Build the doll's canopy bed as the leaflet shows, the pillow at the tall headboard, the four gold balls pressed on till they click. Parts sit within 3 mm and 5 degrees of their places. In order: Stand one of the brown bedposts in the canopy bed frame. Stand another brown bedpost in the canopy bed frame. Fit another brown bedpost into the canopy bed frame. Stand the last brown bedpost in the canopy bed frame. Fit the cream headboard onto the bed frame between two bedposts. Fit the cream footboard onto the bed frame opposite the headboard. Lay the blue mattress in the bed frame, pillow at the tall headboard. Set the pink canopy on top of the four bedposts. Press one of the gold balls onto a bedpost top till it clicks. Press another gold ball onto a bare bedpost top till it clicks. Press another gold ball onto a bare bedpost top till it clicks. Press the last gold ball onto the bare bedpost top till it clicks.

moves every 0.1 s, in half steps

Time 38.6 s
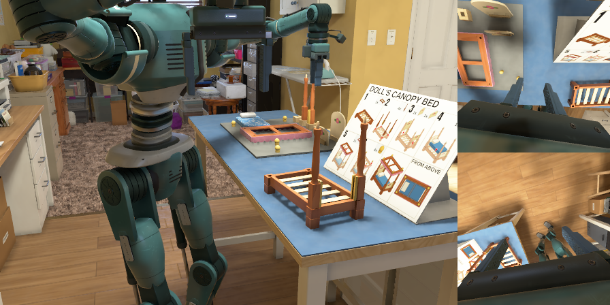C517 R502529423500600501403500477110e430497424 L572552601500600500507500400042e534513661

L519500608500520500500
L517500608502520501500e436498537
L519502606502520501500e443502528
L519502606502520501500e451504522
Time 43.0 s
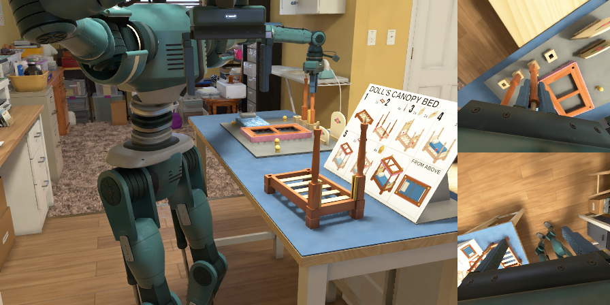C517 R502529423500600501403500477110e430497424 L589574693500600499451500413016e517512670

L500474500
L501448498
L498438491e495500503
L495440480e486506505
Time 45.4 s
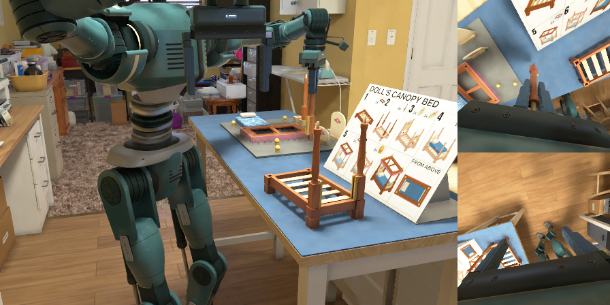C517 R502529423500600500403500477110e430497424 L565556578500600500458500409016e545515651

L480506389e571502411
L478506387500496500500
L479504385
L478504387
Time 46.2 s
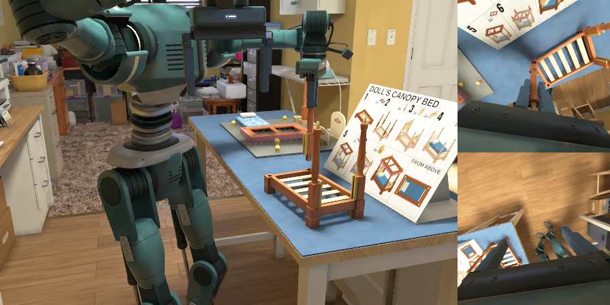C517 R502530423500600501403500477110e430497424 L557558536499600501460500408016e565517610

hold
hold
hold
hold
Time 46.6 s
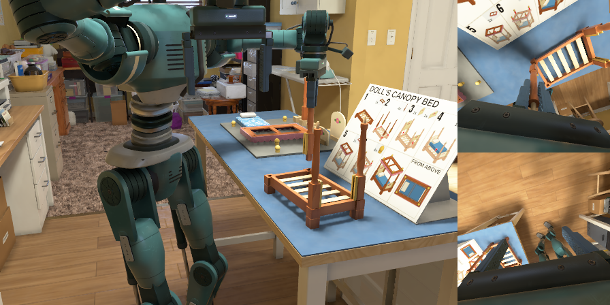C517 R502529423500600501403500477110e430497424 L557558536499600500460500408016e565517610

L502514499
L503528497
L503530497
L501522498
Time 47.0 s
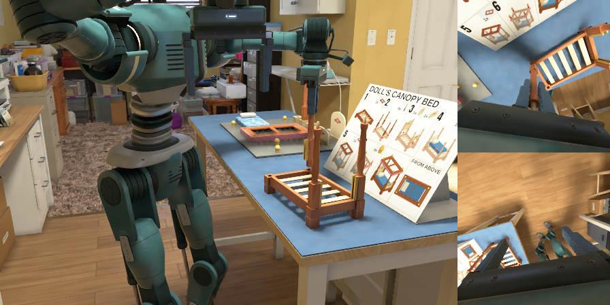C517 R502529423500600501403500477110e430497424 L557563536499600500460500408016e565519609

L500518500
L499518502
hold
L500504500
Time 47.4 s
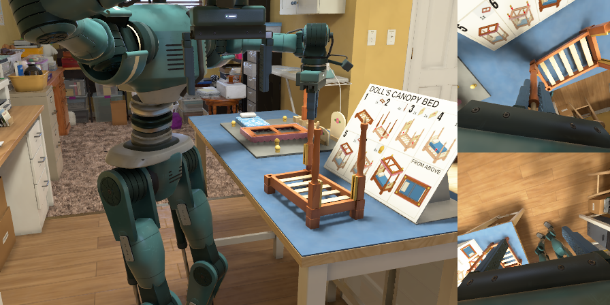C517 R502529423500600501403500477110e430497424 L557566536499600500460500408016e565521610

hold
hold
L500510500
L500518500e499500502
L500524500
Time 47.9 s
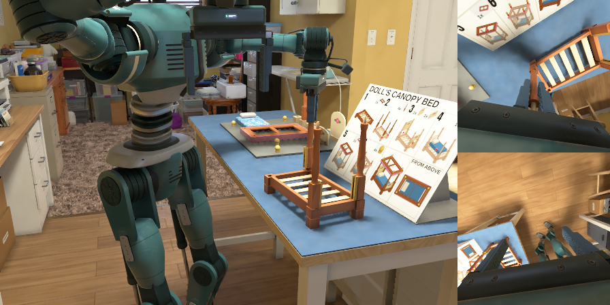C517 R502529423500600501403500477110e430497424 L557568536499600500460500408016e565521610

L500520500
L500514500
hold
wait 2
L500504500500500500518
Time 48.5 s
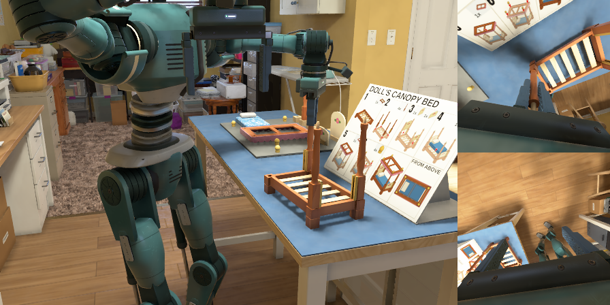C517 R502529423500600501403500477110e430497424 L557570536499600500460500408016e565522610

hold
hold
hold
hold
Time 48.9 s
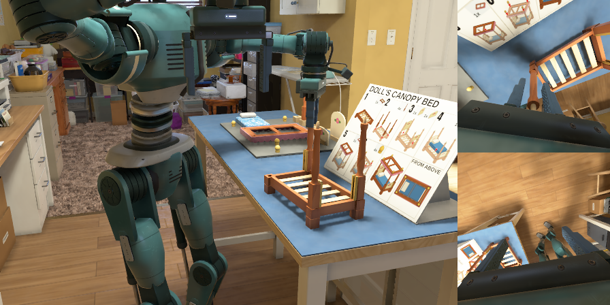C517 R502529423500600501403500477110e430497424 L557571536499600500460500408034e565522610

L500498500
L500478500
L500444500
L499418502
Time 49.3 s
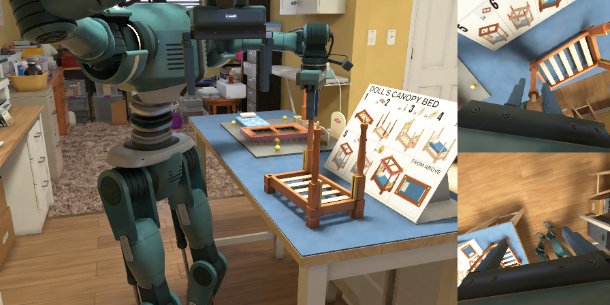C517 R502529423500600501403500477110e430497424 L557563536500600500460500408034e565520610

L501410504
L503428528502498501508
L509454569
L515476599500498500500
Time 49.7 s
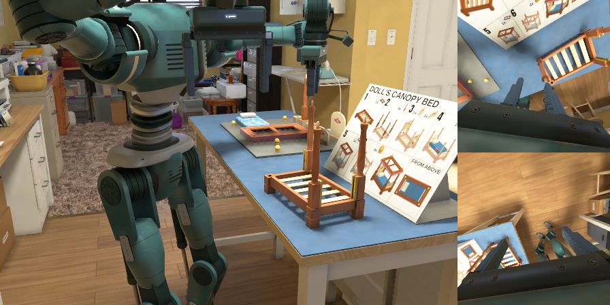C517 R502530423500600501403500477110e430497424 L559550545500600500461500408042e564514615

L517484610500498500500
L515486609500496500500
L515486607
L515486607502498501500
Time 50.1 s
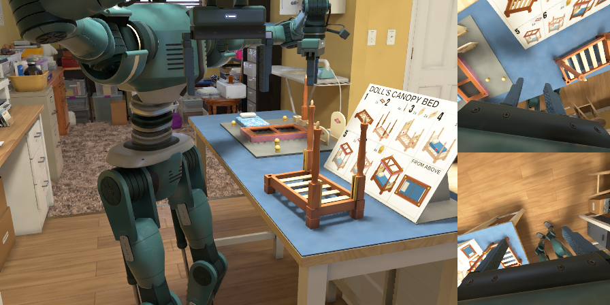C517 R502529423500600501403500477110e430497424 L562547568500600500463500407042e555514638

L515486609502498501500
L515486607
L515486607502498501500
L517486608502496501500
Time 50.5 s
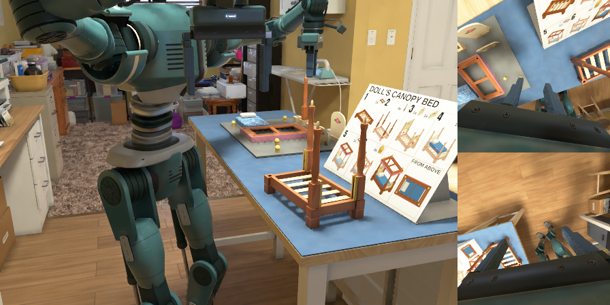C517 R502529423500600501403500477110e430497424 L566544591500600500464500407042e541513655

L517488610
L515494609500496500500
L515502609e429500543
L515506607502498501500e433506536
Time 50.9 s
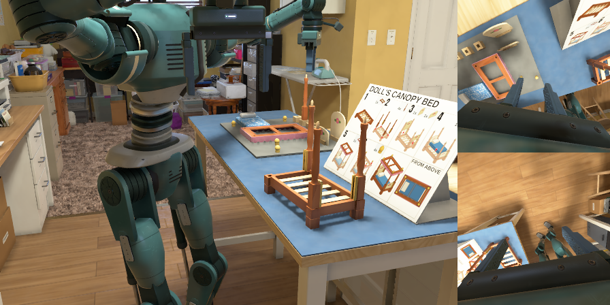C517 R502529423500600501403500477110e430497424 L569543615500600500467500406042e524513667

L517510608502498501500e437506529
L517512610e440502523
L515512609500496500500e443492518
L515512607e451484514
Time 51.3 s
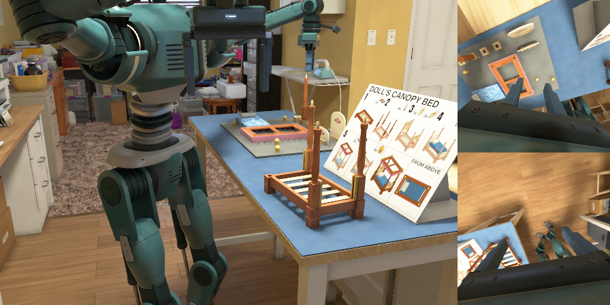C517 R502529423500600501403500477110e430497424 L573545638500600499469499405042e512513672

L515512607502498499500e458476510
L515510607502498499500e467476506
L515510607e481486503
L515512607502498501500e491498502
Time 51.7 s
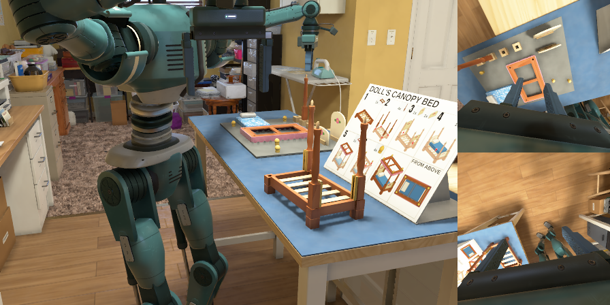C517 R502529423500600501403500477110e430497424 L577548661500600500470500405042e505509674

L517512610502496501500
L517512610
L515512607501498498500
L516512605501498498500
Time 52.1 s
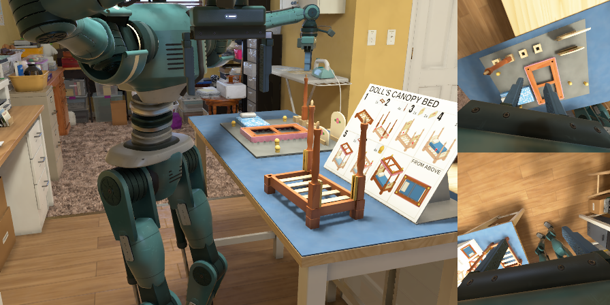C517 R502529423500600501403500477110e430497424 L580550684500600499472500404042e506508674

L517512608502496501500
L519510602
L517510593
L514508580502498499500
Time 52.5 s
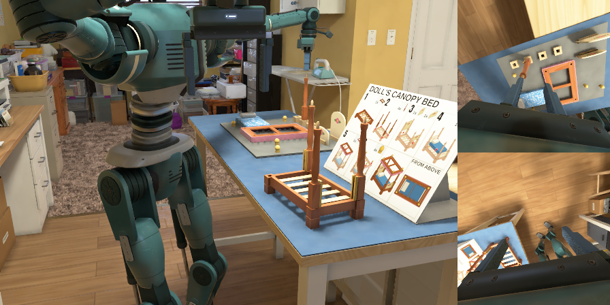C517 R502529423500600501403500477110e430497424 L583552705500600500474500404042e517509670

L508506548
hold
L504500501
L502500499500500500500
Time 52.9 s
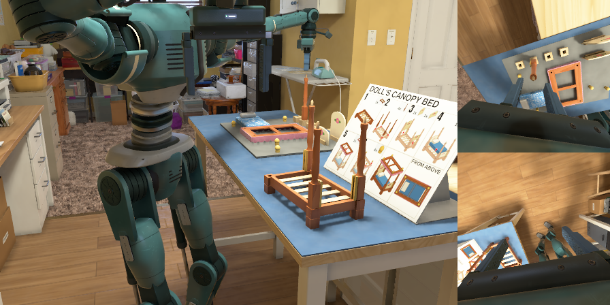C517 R502529423500600501403500477110e430497424 L584553709500600500474501403042e522510668

hold
hold
hold
hold
L502522501
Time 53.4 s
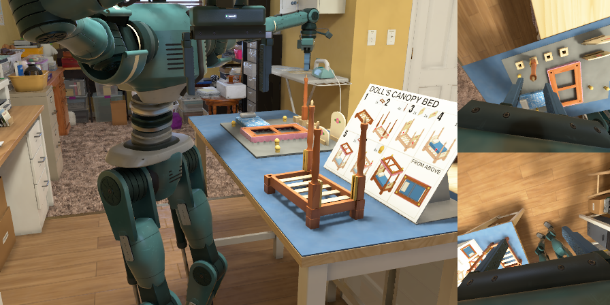C517 R502529423500600501403500477110e430497424 L584553709500600500474500403042e522510668

L502546501498502499500
L501554502
L499550502
L500548500
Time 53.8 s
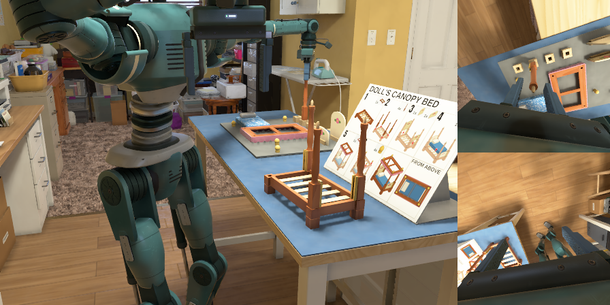C517 R502529423500600501403500477110e430497424 L584564710500600499473499404042e522511668

L500546500
L500546500
L500544500
L500528500
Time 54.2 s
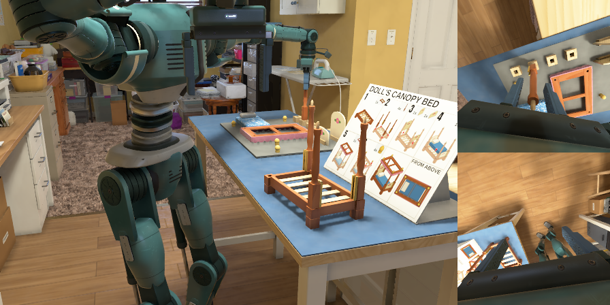C517 R502529423500600501403500477110e430497424 L584574710500600499474499404042e522512668

L500510500
hold
L500500500500500500460
L500500500500500500460
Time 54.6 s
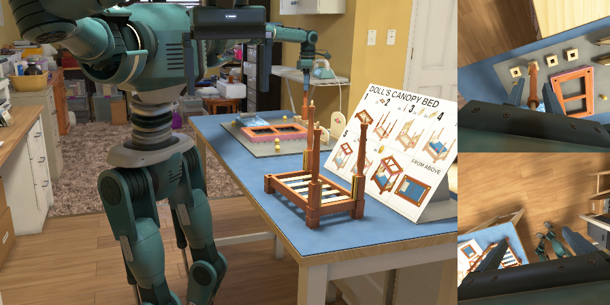C517 R502529423500600501403500477110e430497424 L584574710500600499474499404032e522512668

L500500500500500500463
hold
hold
hold
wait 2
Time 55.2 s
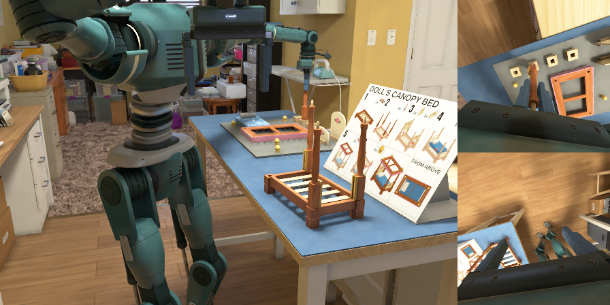C517 R502529423500600501403500477110e430497424 L584574710500600499474499404016e522512668

L500474500
L501450498
L498440491
L495446480500504500500
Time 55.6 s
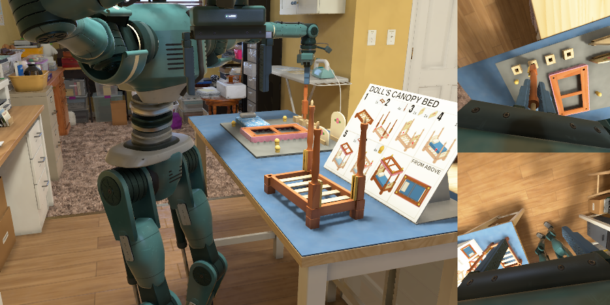C517 R502529423500600501403500477110e430497424 L584566709501600499474500404016e521511669

L488462453500512500500e452490518
L480482426500518500500e430494523
L473490408500520500500e430490521
L470492395498522501500e436490514
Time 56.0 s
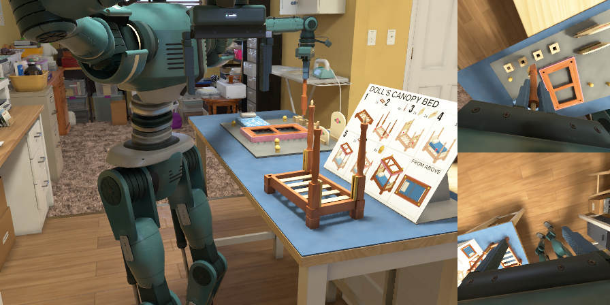C517 R502529423500600500403500477110e430497424 L580560695501600501463501407016e508509673

L467492390498524501500
L469490389498524499500
L469492390498526501500
L469492390498526501500
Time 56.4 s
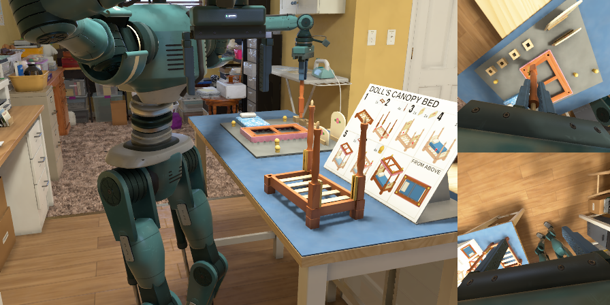C517 R502529423500600501403500477110e430497424 L573558672500600501447501415016e498507675

L471492391498524501500
L469490389498524501500e491504502
L469490389498524501500e499508502
L469490389498524499500e508506500
